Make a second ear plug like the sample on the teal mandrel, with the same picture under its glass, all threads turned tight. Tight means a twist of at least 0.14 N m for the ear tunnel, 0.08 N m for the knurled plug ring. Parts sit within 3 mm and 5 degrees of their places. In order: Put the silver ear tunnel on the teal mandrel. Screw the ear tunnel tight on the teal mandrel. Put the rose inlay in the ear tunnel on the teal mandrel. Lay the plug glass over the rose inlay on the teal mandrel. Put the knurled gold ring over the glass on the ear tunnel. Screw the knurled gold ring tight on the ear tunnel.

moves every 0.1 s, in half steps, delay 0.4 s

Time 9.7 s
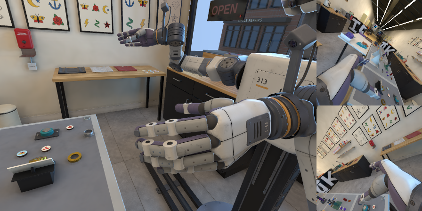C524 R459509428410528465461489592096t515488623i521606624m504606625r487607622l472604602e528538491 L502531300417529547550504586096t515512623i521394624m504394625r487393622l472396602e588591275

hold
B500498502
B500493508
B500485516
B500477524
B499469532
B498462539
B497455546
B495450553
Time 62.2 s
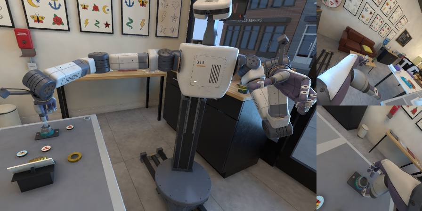C524 R380595395500600500439500579055t515504625i521593627m505556610r490540566l479539559e424540453 L576531346418529450449504586096t515512623i521394624m504394625r487393622l472396602e640591408

Rm500500497
R500500500500498500500t500510502i500495502m500500497
R506498507500486500500t500516501i500489502
R514496514500474500500t500514498i500489501
R525498524500468500500t500510494i500488496
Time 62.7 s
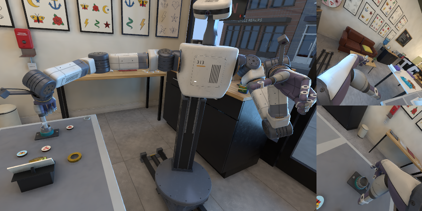C524 R380595395500600500439500580072t515488623i515606624m506543576r490540566l479539559e424540453 L576531346418529450449504586096t515512623i521394624m504394625r487393622l472396602e640591408

R535504532500466500500t501510488i500490491
R544512542500466500500t501510485i501487483
R550520549501466498500t501510488i501489486
R550526549501466498500t500505494i500497493
R545528540501466498500t500503498i500497498
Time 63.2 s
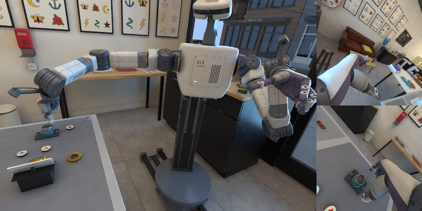C524 R385595399499600500424500565041t515509618i515586621m506543575r490540566l479539559e422536463 L576531346418528450449504586096t515512623i521394624m504394625r487393622l472396602e640591408

R529528526501466498500t500503499i500499499m500500499e503484548
R516528514500468500500t501506499i501495499m500500498r500500498l500500498
R508518507498480499500t500501500i500498500m500500499r500500499l500499500
Rt500498500i500500501m500500501r500500501l500500501
Rr500500501
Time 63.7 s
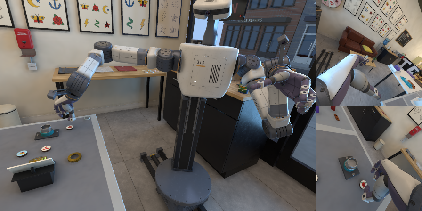C524 R396601410500600500408500539026t516519606i516576607m506543574r490540566l479539559e422529480 L576531346418528450449504586096t515512623i521394624m504394625r487393622l472396602e640591408

Ri500501500
hold
hold
R498514499
R498530499
R498542499
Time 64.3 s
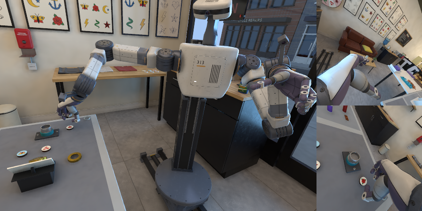C524 R397604411500600500405500530025t516519606i516575608m506543574r490540566l479539560e423528482 L576531346418529450449504586096t515512623i521394624m504394625r487393622l472396602e640591408

R498544499
R500538500
R502528501
hold
R500504500
hold
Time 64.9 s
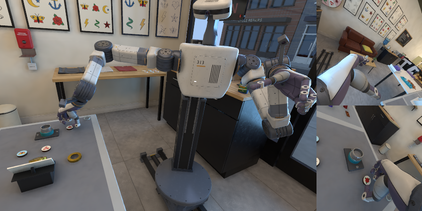C524 R397612411500600500405500530025t516519606i516575608m506543574r490540566l479539560e422530479 L576531346418529450449504586096t515512623i521394624m504394625r487393622l472396602e640591408

hold
Rt500504500i500496501
hold
Ri500496501
Ri500496500
Rt501502500i501496500
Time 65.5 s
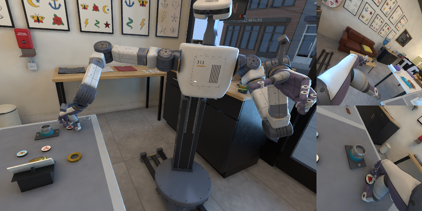C524 R397614411500600500405500531024t516520606i517574607m506543574r490540566l479539560e422530478 L576531346418528450449504586096t515512623i521394624m504394625r487393622l472396602e640591408

Rt501503500i501496500
Rt500503500i500496501
Rt500499500i500500501
Rt500501500i500498500m500500498r500500499l500500499
Rt500503499i500498499m500500497r500500497l500500497
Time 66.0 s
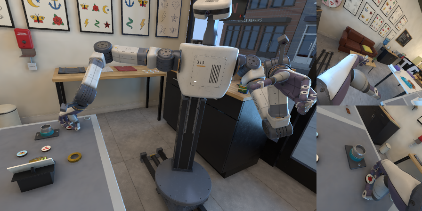C524 R397614411500600500405500531016t517524606i518568607m506543574r490540566l479539560e422530478 L576531346418529450449504586096t515512623i521394624m504394625r487393622l472396602e640591408

Rt500504499i500497499m500500497l501500497
R500500500t500504499i500496499m500500497r500500497
R500494500m500500497r500500497l501501498
R500490500m500500497r500500497l500500498
R499482497500492500500i501496499m500500497r500500497l500500498
R497474497502478501500m500500497l500500498
R492464493500468500500
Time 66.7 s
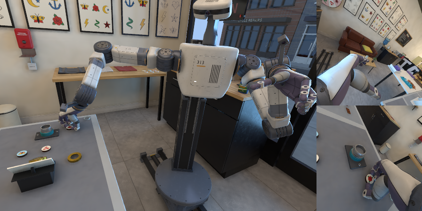C524 R397614411500600500405500530014t517526606i517567607m506544570r490540563l479539557e422530479 L576531346418529450449504586096t515512623i521394624m504394625r487393622l472396602e640591408

R485456488500464500500t500502499m500501498r500501499l500501498
R475450480500464500500
R466446470500462500500
R461448462500462500500r499501499
R455454460500464500500
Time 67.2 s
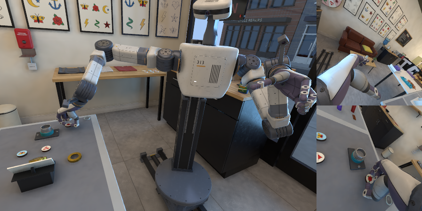C524 R396608410500600500401500515014t517526606i518567608m506544566r490540559l479540553e423527484 L576531346418528450449504586096t515512623i521394624m504394625r487393622l472396602e640591408

R455464460498464499500
R460474464498464499500
R468486471499464502500
R476496478499464502500
R484500486499470502500
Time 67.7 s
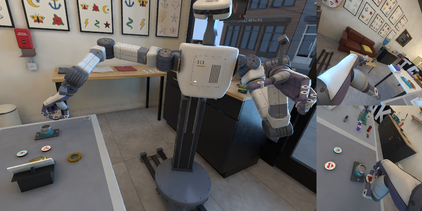C524 R386595401500600501402501482015t517526606i518567608m506545565r490541558l478541552e423526486 L576531346418528450449504586096t515512623i521394624m504394625r487393622l472396602e640591408

hold
hold
hold
hold
R500514500
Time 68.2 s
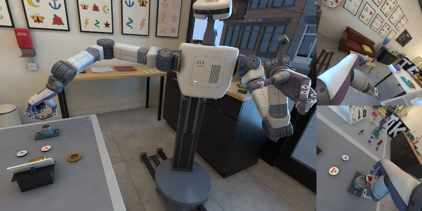C524 R379592395500600500411500454015t517526606i518567608m506545565r490541558l478541552e423526485 L576531346418529450449504586096t515512623i521394624m504394625r487393622l472396602e640591408

R500528500501500498500
R502538501
R502540501
R500534500
R499524502
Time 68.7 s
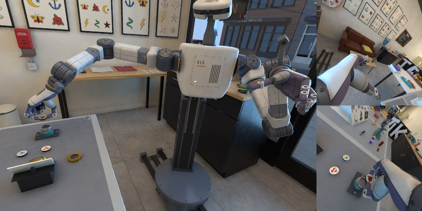C524 R380595395500600500411500454015t517526606i518567608m506545565r490541558l478541552e423526485 L576531346418529450449504586096t515512623i521394624m504394625r487393622l472396602e640591408

R499516502
R500510500
hold
hold
Rt500501499i500498499
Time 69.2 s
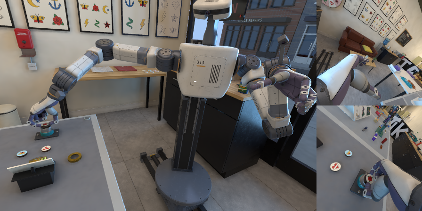C524 R380603395500600500411501454015t517526606i518567608m506545565r490541558l478541552e423527483 L576531346418529450449504586096t515512623i521394624m504394625r487393622l472396602e640591408

Rt499500500i500499500
R500502500500502500500t500498500i500502500
Rt500495500i500504500
Rt499493501i499508500m500499502r500500502l500500502
Rt499494500i498508501m500499505r500500503
Rt500498500m500500506r500500504l500499505
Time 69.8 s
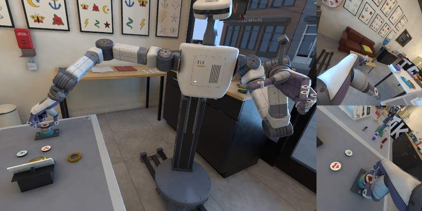C524 R380603395500600500411500454015t517526606i518567607m506545565r490541558l478541552e423527483 L576531346418528450449504586096t515512623i521394624m504394625r487393622l472396602e640591408

Ri500501500m500500506r500500504
Ri500499500m500500504l501499504
Rm500500503r500500502
Rr500500502
R502496501l500500501
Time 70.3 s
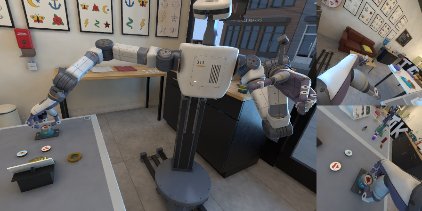C524 R380603395500600500411500455026t516519607i516576608m506544570r490541562l478540556e423527483 L576531346418529450449504586096t515512623i521394624m504394625r487393622l472396602e640591408

R503488503r500499501
R508480512500504500500
R514476525500510500500r500499501e505496527
R525478537500512500500
R532484551500512500500
R540490564500514500500
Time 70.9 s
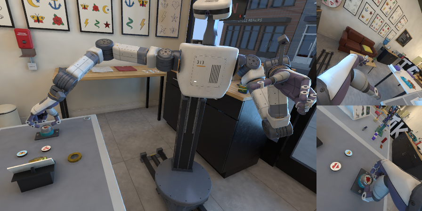C524 R380602396500600500411500455025t517519607i516575608m506544574r490541566l478539559e423526484 L576531346418529450449504586096t515512623i521394624m504394625r487393622l472396602e640591408

R547494575500514500500
R554498580501512498500
R555504582501512498500
R552508579501514498500
R547512575500514500500
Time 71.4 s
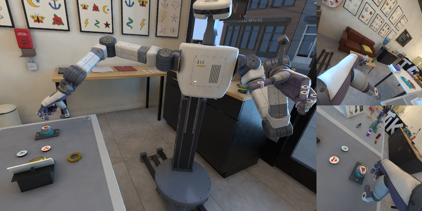C524 R388598408500600500406500466025t517519607i516575608m506544574r490540566l478539560e427522497 L576531346418529450449504586096t515512623i521394624m504394625r487393622l472396602e640591408

R542516565502512501500
R535518554503512499500e519494530
R528520540501514498500
R518520526500514500500
R510516514500510500500
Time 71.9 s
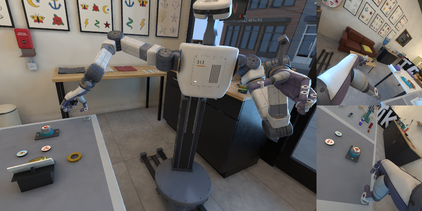C524 R401599428500600499403500477025t517519607i516575608m506544574r490540566l478539560e434514510 L576531346418528450449504586096t515512623i521394624m504394625r487393622l472396602e640591408

hold
hold
hold
R500514500
R500530500
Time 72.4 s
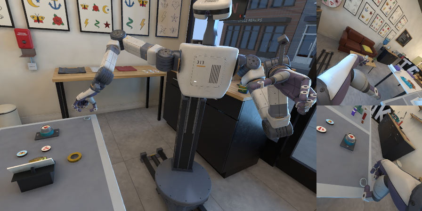C524 R406604436500600500401500487025t517519607i516575608m506544574r490540566l478539560e435515513 L576531346418529450449504586096t515512623i521394624m504394625r487393622l472396602e640591408

R500544500
R500546500
R500538500
R500526500
hold
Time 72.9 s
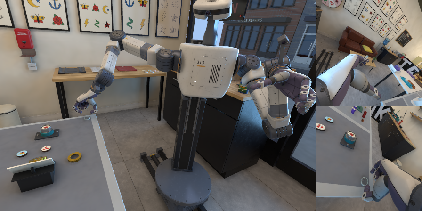C524 R407607436500600500401500487025t517519607i516575608m506544574r490540566l478539560e434516510 L576531346418529450449504586096t515512623i521394624m504394625r487393622l472396602e640591408

hold
R502506501501500498500
hold
hold
Rt500504500i500496501
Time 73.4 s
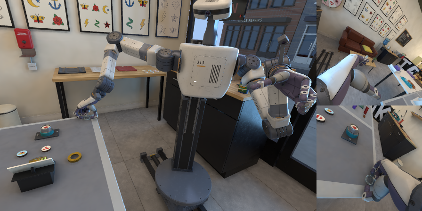C524 R406614436500600500401500487025t517519606i516575607m506544574r490540566l478539560e432518508 L577531346418528450449504586096t515512623i521394624m504394625r487393622l472396602e640591408

hold
Ri500496501
Ri500496501
Ri500496501
Rt501503500i501496501
Ri501496501
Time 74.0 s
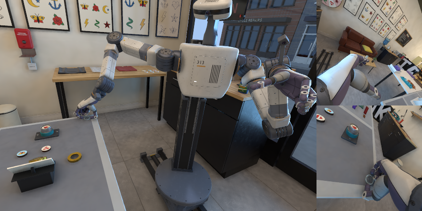C524 R406614436500600500401500487020t517522606i517572607m506544574r490540566l478539560e432518508 L576531346418528450449504586096t515512623i521394624m504394625r487393622l472396602e640592408

Rt500503500i500496501
Rt500503500i500496500
Rt500500499i500499500
Rt500502499i500497499m500500498r500501498l501500498
Rt500503499m500500497r500500497
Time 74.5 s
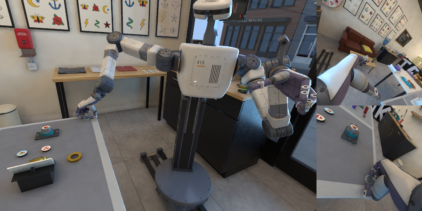C524 R406614436500600500401500487015t517525606i518566607m506544574r490540566l478539559e432518508 L576531346418528450449504586096t515512623i521394624m504394625r487393622l472396602e640592408

R502502501t500504499i500496499m500500497r500500497l501500497
R500500500t501504499i501495499m500500497r500500497
R500496500500500500500t500505498i501494498m500500497r500500497l500500498
R501490498m500500497r500500497l500500498
R498480495497496501500
R492468488496488500500m500500497r500501497l501501498
R483460477496482500500
R473454462496480500500i501493498m500500497r500501497l500501498
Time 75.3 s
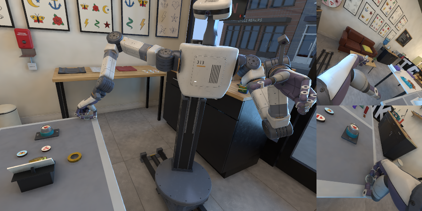C524 R407614436500600500401500487014t517526606i517567607m506544569r490540561l479539556e432518508 L576531346418529450449504586096t515512623i521394624m504394625r487393622l472396602e640592408

R465454446496478500500
R456454430496478500500m500501498r500501498l500501498e488506481
R449458419496480500500e480516469
R445462413494480500500
R444468415494480500500i501493497m500500499r499502499
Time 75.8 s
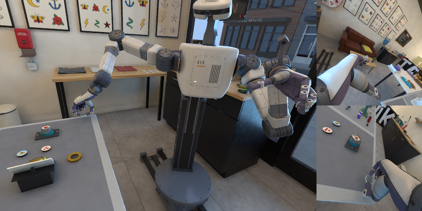C524 R403604430500600496403499475014t517526606i517567608m506544565r490541558l479541552e434515510 L576531346418528450449504586096t515512623i521394624m504394625r487393622l472396602e640591408

R445474418496478500500
R453480427496478500500
R460486436496480500500
R468494449496480500500
R475500463496480500500
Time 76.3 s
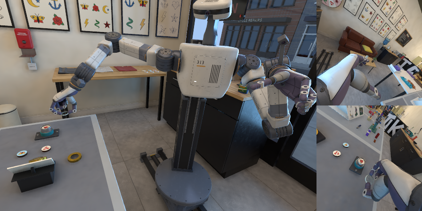C524 R389595409502600492410498457014t517527606i517567608m506545563r490543556l478542551e428519499 L576531346418529450449504586096t515512623i521394624m504394625r487393622l472396602e640591408

R482502478496484500500
hold
hold
hold
hold
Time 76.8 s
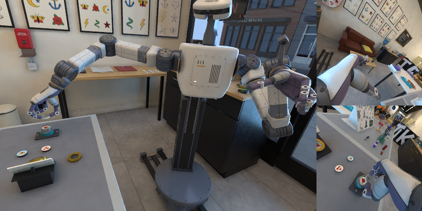C524 R380593395504599490419497441014t517527606i517567608m506545563r490543556l478542551e425523490 L576531346418529450449504586096t515512623i521394624m504394625r487393622l472396602e640591408

R500512500
R500526500
R502538501
R500540500
R500532500
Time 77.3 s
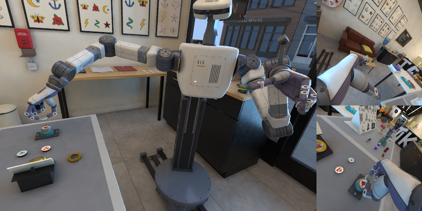C524 R380593395503599489420496440014t517527606i517567608m506545563r490543556l478542551e425523490 L576531346418529450449504586096t515512623i521394624m504394625r487393622l472396602e640591408

R500522500
R500516500
R500512500
hold
hold
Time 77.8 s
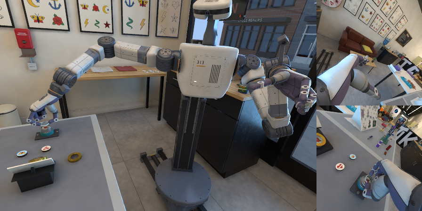C524 R380601395504599489420496440014t517527606i517567608m506545563r490543556l478542551e424524488 L576531346418529450449504586096t515512623i521394624m504394625r487393622l472396602e640591408

Rt499503499i501494497
Rt500501500i501498499
Rt500499500i500501500
R500502500500502500500t500496501i500503500
Rt499494500i499505500
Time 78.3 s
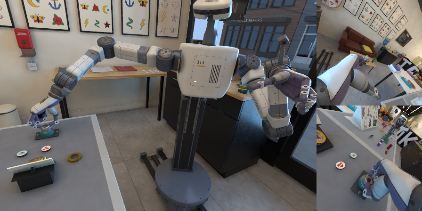C524 R380603395504599489420496440014t517527606i517567608m506545563r490543556l478542551e424525487 L576531346418528450449504586096t515512623i521394624m504394625r487393622l472396602e640591408

Rt498490502i499507500m500499505r500498504l500499504
Rt498491501m500499506r500499504l500499503
Rt499495500m500500506r500498506l501498506
Rt500501499m500500506r500500504l500499503
Ri500500499m500500505r500500503l500500503
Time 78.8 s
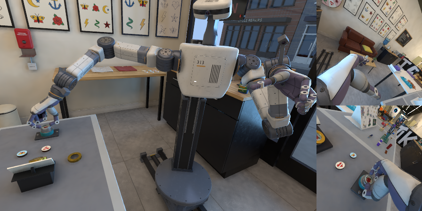C524 R380603395504599489420496441020t517523606i517571608m506545563r490543556l478542551e424525487 L576531346418529450449504586096t515512623i521394624m504394625r487393622l472396602e640591408

Rm500500504r500500502l500500502
R503496499t500495503i499505502r500500502
R506488496502500501500r500500502l501500501
R515480489504496501500i499504502l501500501
R527476480504486501500r500499501
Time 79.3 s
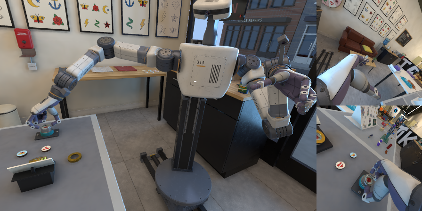C524 R380603395503599489420496440026t516518606i516575608m506544573r490541563l478540557e424525487 L576531346418529450449504586096t515512623i521394624m504394625r487393622l472396602e640591408

R543478469504476501500
R558484458504474501500r500499501
R571490447504474501500
R583494439504474501500
R587500439504474501500
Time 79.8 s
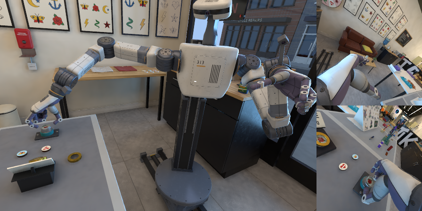C524 R384599392503600491424497435034t516513609i515580610m506544574r490541565l479539559e424525487 L576531346418529450449504586096t515512623i521394624m504394625r487393622l472396602e640591408

R590506437504474501500
R588508437504474501500
R582512441503476503500
R573514448503474503500
R563518457503474503500
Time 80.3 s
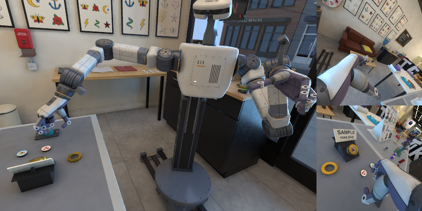C524 R404598378503600495441498419034t516513609i515580610m506544574r490540566l479539559e422529479 L576531346418529450449504586096t515512623i521394624m504394625r487393622l472396602e640591408

R547518466501474503500
R532520478501474503500
R518516487502480501500
R508510496
R503502499500498500500
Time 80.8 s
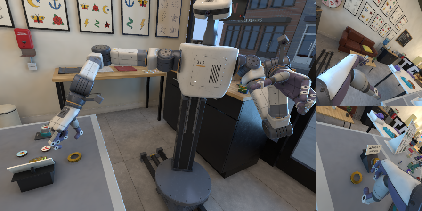C524 R423601365501600499461499408034t516513609i515580610m506544574r490540566l479539559e422535468 L576531346418529450449504586096t515512623i521394624m504394625r487393622l472396602e640591408

hold
hold
R500514500
R500528500
R500542500
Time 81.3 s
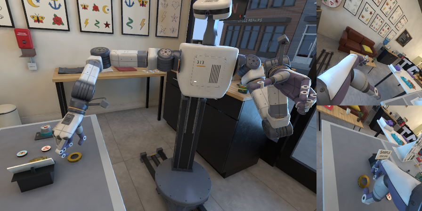C524 R426604362500600500471500404034t516513609i515580610m506544574r490540566l479539559e422536466 L576531346418529450449504586096t515512623i521394624m504394625r487393622l472396602e640591408

R498544499
R499538502
R500526500
hold
R500510500
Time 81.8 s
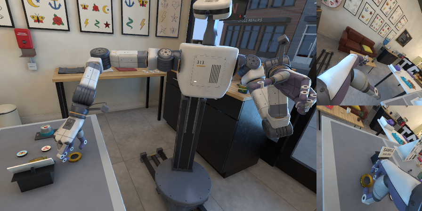C524 R426611362500600500471500404034t516513609i515580610m506544574r490540566l479539559e422538464 L576531346418529450449504586096t515512623i521394624m504394625r487393622l472396602e640591408

Rt500500501i500500501
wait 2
Rt501506498i501495498
R500512500
R500512500t501505498
R500510500t500501500i500498500
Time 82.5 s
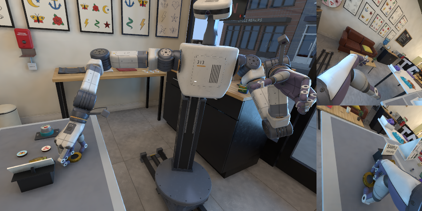C524 R426613362500600499471499404034t515513609i515580610m506544574r490540566l479539559e422539464 L577531346418528450449504586096t515512623i521394624m504394625r487393622l472396602e640591408

Rt500502500i500497500r500500499
Rt500504500i501495499m500500497r500500497l500500498
R500506500t500505499i501494498
R499502502t501506499i501494499m500500497r500500497l501500497
R499496502m500500497r500500497
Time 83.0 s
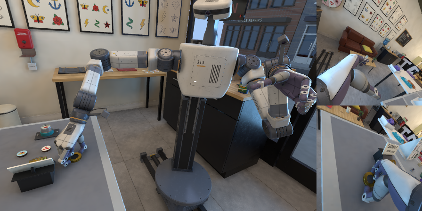C524 R426614362500600499471499404027t516518607i516576608m506544574r490540566l479539559e422539463 L577531346418528450449504586096t515512623i521394624m504394625r487393622l472396602e640591408

R497490501500496500500m500500497r500500497l501501498
R492476505500484500500m500500497r500500497l500500498
R483466511500470500500
R471460521500464500500m500500497r500501497l500500498
R457458529500462500500
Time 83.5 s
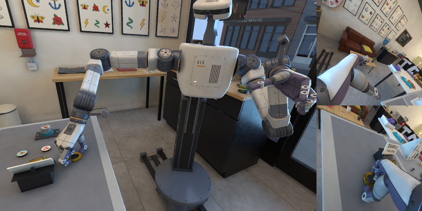C524 R426614362500600500472500404026t516519607i516575607m506544569r490540561l479540556e422538464 L576531346418529450449504586096t515512623i521394624m504394625r487393622l472396602e640591408

R442456540500462500500m500500497r500501498l500501498
R433458548500460500500
R424462555500460500500
R421466556500460500500m500501498r500501499l500501499
R418470559500460500500
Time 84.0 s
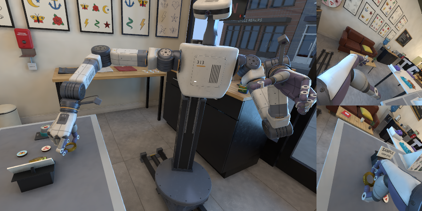C524 R417604368500600500501500400026t516518607i516575607m506544565r490541558l478540553e422533471 L576531346418529450449504586096t515512623i521394624m504394625r487393622l472396602e640591408

R421476556501460498500
R422482554500460500500r499502499
R429486548500460500500
R439490543500462500500
R448494536500462500500
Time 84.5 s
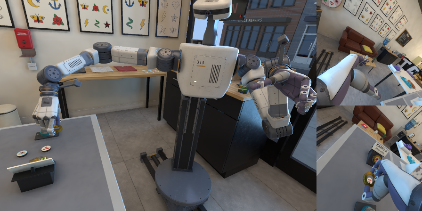C524 R396595383500600500536500407027t516518607i516575607m506545562r490542556l478542551e422531475 L576531346418528450449504586096t515512623i521394624m504394625r487393622l472396602e640591408

R462500527502460501500
R474504518502462501500
R486504510502476501500e506510451
hold
hold
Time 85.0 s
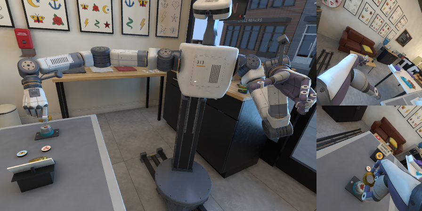C524 R382593394500600499565499424027t516518607i516575607m506545562r490543556l478542551e422537463 L576531346418529450449504586096t515512623i521394624m504394625r487393622l472396602e640591408

hold
hold
R501512498
R501526498
R500536500
